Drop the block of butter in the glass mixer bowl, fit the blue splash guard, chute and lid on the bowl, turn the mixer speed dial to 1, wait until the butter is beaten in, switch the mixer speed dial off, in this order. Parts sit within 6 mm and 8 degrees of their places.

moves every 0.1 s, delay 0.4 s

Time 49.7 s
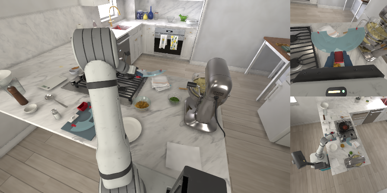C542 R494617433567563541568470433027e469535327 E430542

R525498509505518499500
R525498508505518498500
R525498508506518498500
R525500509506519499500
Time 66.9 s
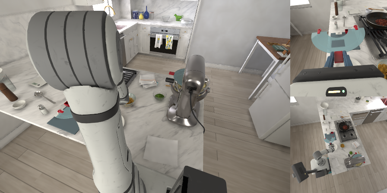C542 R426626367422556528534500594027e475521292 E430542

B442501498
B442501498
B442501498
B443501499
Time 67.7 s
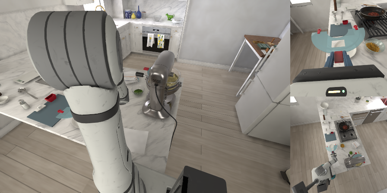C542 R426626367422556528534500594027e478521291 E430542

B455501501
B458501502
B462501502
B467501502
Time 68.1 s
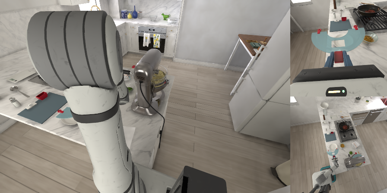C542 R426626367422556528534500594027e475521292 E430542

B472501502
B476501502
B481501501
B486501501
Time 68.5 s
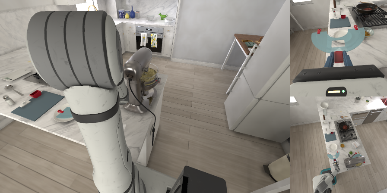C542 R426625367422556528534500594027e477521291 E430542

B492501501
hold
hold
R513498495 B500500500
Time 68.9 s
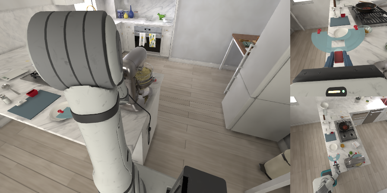C542 R426625367422556528534500594027e477521291 E430542

R528497488
R542495482
R548495480
R551494479
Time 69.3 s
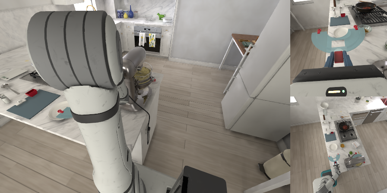C542 R430625366422556528534500594027e479521290 E430542

R553494479
R553494478500501500500
R553495479
R553495479
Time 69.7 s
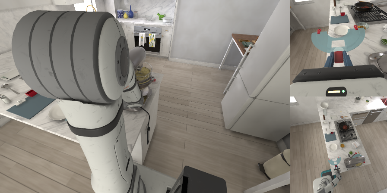C542 R450623358422556529534500594027e481520282 E430542

R554495481
R555494484
R556494488500500501500
R557493492
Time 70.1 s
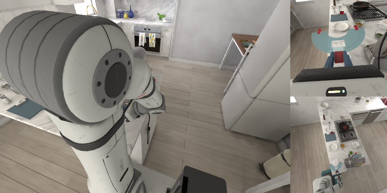C542 R469621350423556530535499594027e482520279 E430542

R558494497499501500500
R557495504499501500500
R556496511
R553497522500501500500
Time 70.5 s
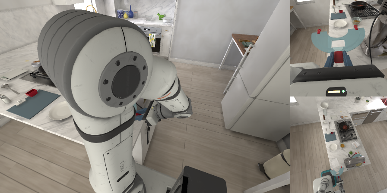C542 R493619344422555530535499594027e489520283 E430542

R548498533500502500500
R539500543500502500500
R531501550500502500500
R522502554500502500500
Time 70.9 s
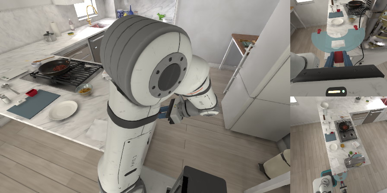C542 R518617350423556530537500593027e502524291 E430542

R515501557501502500500
R512501559501502500500
R511501560
R512502559501502501500
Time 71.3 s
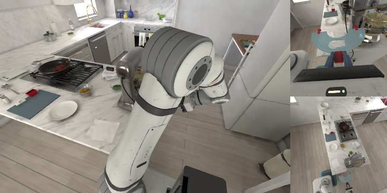C542 R530617370424556532539501592027e514530302 E430542

R512501559501502501500
R512501559501502500500
R511501560501502500500
R511501560
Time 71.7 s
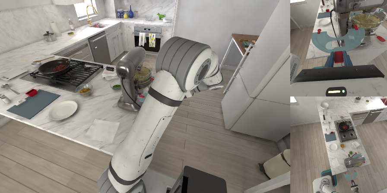C542 R535618394424556533540501591027e521538316 E430542

R511501559500502500500
R511501558501502500500
R510501555501502501500
R508501544501502501500
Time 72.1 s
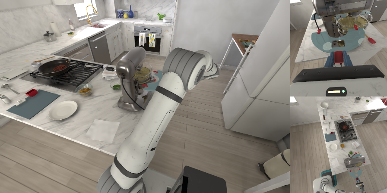C542 R539618415425556534542501591027e527550330 E430542

R506501532
R502499517
R500499507
hold
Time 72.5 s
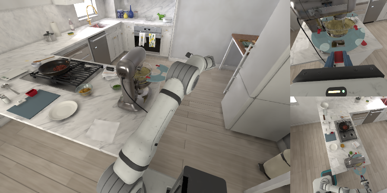C542 R543619436425556535543501590027e531567343 E430542

hold
hold
R488499506500499500500
R476498512500497500500
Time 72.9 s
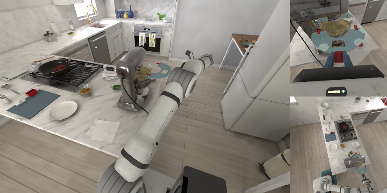C542 R544619441425556536544500590027e532572346 E430542

R465497517500496500500
R462497519500496500500
R461496520500496500500
R461497520500495500500
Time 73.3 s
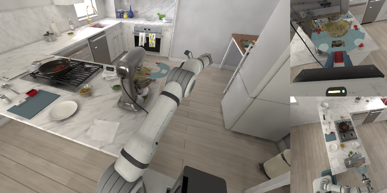C542 R538618444425556534542500591027e530572347 E430542

R462497519500496500500
R466498517500496500500
R477501511
R488507506500499500500
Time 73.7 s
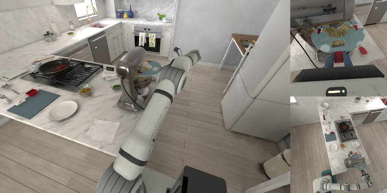C542 R523617451423557530537501593027e523574353 E430542

R496509502500500500500
R499508500
R500507500
R501506500500500501500
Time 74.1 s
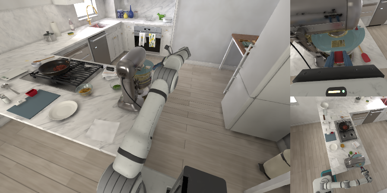C542 R513619456422557527533501594027e518577357 E430542

R501503500
hold
hold
R500500500
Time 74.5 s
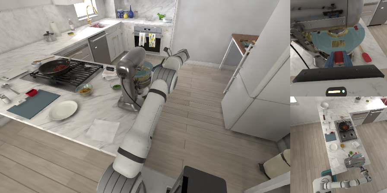C542 R513622456422557527533501595027e518578357 E430542

R500500500500500500514
hold
R500500500
hold
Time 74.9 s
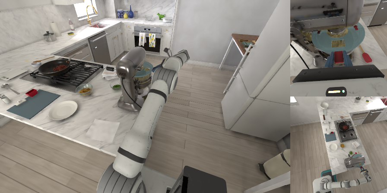C542 R513622456422556527533501595027e519578358 E430542

R501500499500500500523
R508496497500501500500
R516492495
R524488493500502500500
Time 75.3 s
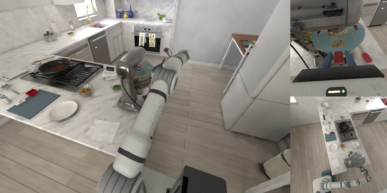C542 R513622456422556526533501595045e519578358 E430542

R527488492500502500500
R522489493500502500500
R516492495
R508496497
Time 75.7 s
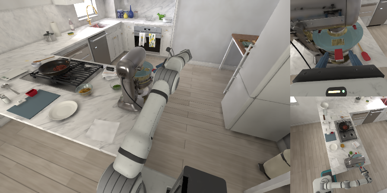C542 R520618454422556528535501594064e521578356 E430542

R503499499
hold
hold
hold
